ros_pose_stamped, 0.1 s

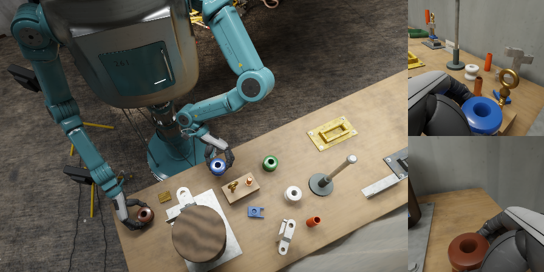R 495 -131 29, 26 65 -72, 93 -36 0, 39, tips 15 19 124, 20 70 125, 4 77 125. L 401 181 109, 71 -17 -68, -24 -97 0, 38, tips 15 -21 124, 20 -71 125, 4 -77 125. Base. Camera 717 131 1050, -43 2 -90, 21 97 -8
right_pose: {position: {x: 0.4950, y: -0.1313, z: 0.0288}, orientation: {x: -0.765, y: -0.523, z: -0.312, w: 0.212}}
right_gripper: {position: 0.0391}
right_thumb: {thumb_x: 0.0153, thumb_y: 0.0192, thumb_z: 0.1243}
right_index: {index_x: 0.0205, index_y: 0.0698, index_z: 0.1252}
right_middle: {middle_x: 0.0045, middle_y: 0.0766, middle_z: 0.1250}
left_pose: {position: {x: 0.4011, y: 0.1807, z: 0.1088}, orientation: {x: 0.911, y: -0.110, z: 0.396, w: 0.046}}
left_gripper: {position: 0.0382}
left_thumb: {thumb_x: 0.0149, thumb_y: -0.0209, thumb_z: 0.1242}
left_index: {index_x: 0.0202, index_y: -0.0707, index_z: 0.1251}
left_middle: {middle_x: 0.0044, middle_y: -0.0774, middle_z: 0.1251}
base: {forward: 0.0000, left: 0.0000, turn_left: 0.000}

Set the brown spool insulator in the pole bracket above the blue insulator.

right_pose: {position: {x: 0.4950, y: -0.1317, z: 0.0286}, orientation: {x: -0.765, y: -0.523, z: -0.312, w: 0.212}}
right_gripper: {position: 0.0242}
right_thumb: {thumb_x: 0.0174, thumb_y: 0.0475, thumb_z: 0.1171}
right_index: {index_x: 0.0201, index_y: 0.0534, index_z: 0.1211}
right_middle: {middle_x: 0.0045, middle_y: 0.0669, middle_z: 0.1230}
left_pose: {position: {x: 0.4199, y: 0.1337, z: 0.0975}, orientation: {x: 0.905, y: -0.157, z: 0.391, w: 0.068}}
left_gripper: {position: 0.0232}
left_thumb: {thumb_x: 0.0179, thumb_y: -0.0479, thumb_z: 0.1168}
left_index: {index_x: 0.0200, index_y: -0.0547, index_z: 0.1213}
left_middle: {middle_x: 0.0044, middle_y: -0.0679, middle_z: 0.1231}
